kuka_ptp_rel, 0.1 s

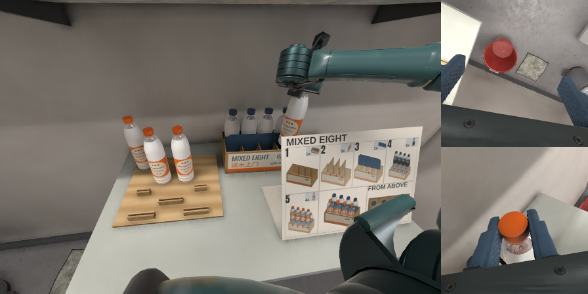R joints 135 62 -130 114 -133 97 100, 501 -462 336, 48 -75 -46, -84 -54 0, 30. L joints 31 115 -6 121 123 -100 26, 272 396 329, 0 0 -100, 0 100 0, 110. Torso joints 396. Base. Head -21 39. Camera 110 -31 515, 73 -28 -63, -36 -93 0

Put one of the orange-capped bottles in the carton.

R: PTP_REL {A1 -1.05, A2 0.13, A3 -0.28, A4 0.32, A5 -0.79, A6 -0.28, A7 1.01}
R: GRIP(0.0)
